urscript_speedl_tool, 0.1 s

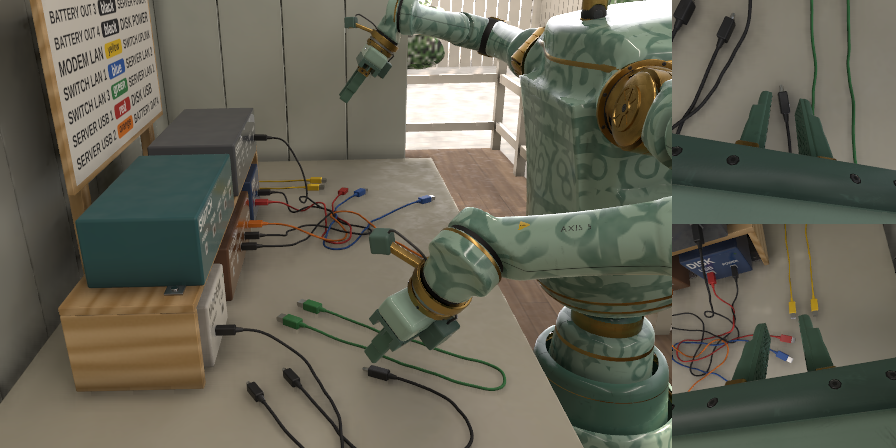R 16 278 1416, -60 80 -2, -1 1 100, 31. L 52 449 670, -41 82 41, 72 1 69, 26. Base. Camera 1324, -1 39 92, 100 2 0

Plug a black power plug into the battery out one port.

speedl(in_tool([0.000, 0.000, 0.000, 0.00, 0.00, 0.00]), a=5) # right
rq_move(184) # right
speedl(in_tool([-0.023, 0.020, 0.039, 0.45, -0.03, -0.71]), a=5) # left
rq_move(195) # left
set_base([0.000, 0.000, 0.00])
